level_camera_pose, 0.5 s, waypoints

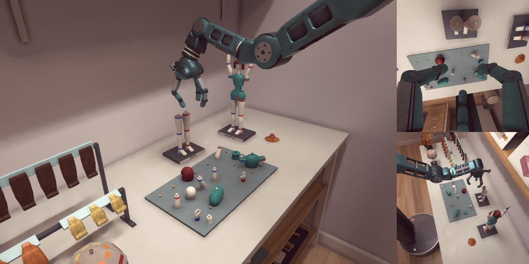R -23 330 936, 12 99 0, 97 -12 20, 66, tips 0 -42 152, 36 21 152, -36 21 152. Base. Camera 596, -1 44 90, 100 2 0
R494583484512599500597488520066t500500500i500500500m500500500 B500500500

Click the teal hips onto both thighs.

R505602458524597500568483571067
